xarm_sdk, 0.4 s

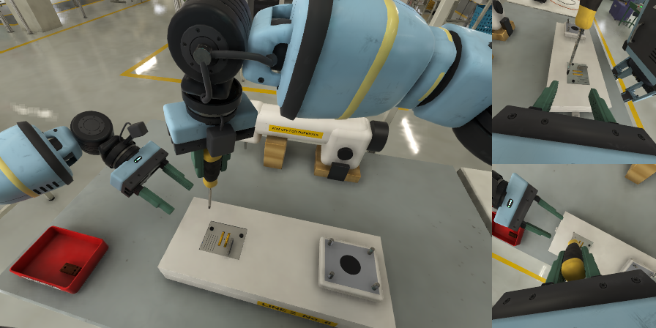R 425 93 258, 11 14 -98, 52 -85 -6, 29. L 446 182 137, -27 -81 -52, -95 31 1, 59. Base. Head 6 45. Camera 162 8 529, 71 7 -70, 10 -99 0
right.set_servo_cartesian([424.8, 93.1, 258.4, -176.2, -9.8, 30.6])
right.set_gripper_position(223)
left.set_servo_cartesian([446.5, 182.0, 137.1, 178.6, -58.4, -107.0])
left.set_gripper_position(454)
base.move(0.0, 0.0, 0.0)
head.move(5.8, 44.6)

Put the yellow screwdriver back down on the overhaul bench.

right.set_servo_cartesian([433.4, 75.4, 250.5, -185.9, -19.7, 72.1])
right.set_gripper_position(2)
left.set_servo_cartesian([446.3, 182.1, 137.2, 178.6, -58.3, -107.1])
